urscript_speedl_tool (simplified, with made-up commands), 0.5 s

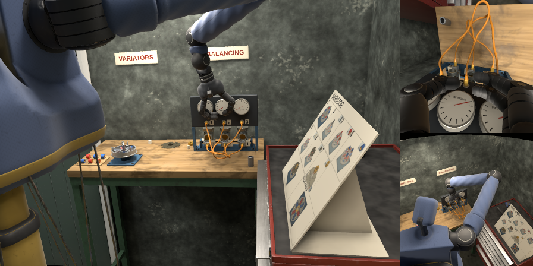R 64 397 1490, 27 95 17, -96 24 16, 23, tips 0 -23 159, 15 22 160, -15 22 160. Base. Camera 579, -2 30 95, 100 7 0

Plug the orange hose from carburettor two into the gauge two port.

speedl(in_tool([-0.003, 0.002, 0.027, 0.00, 0.03, -0.01]), a=5)
rq_move(217)
set_thumb([0.000, 0.000, 0.000])
set_index([0.000, 0.000, 0.000])
set_middle([0.000, 0.000, 0.000])
set_base([0.000, 0.000, 0.000])
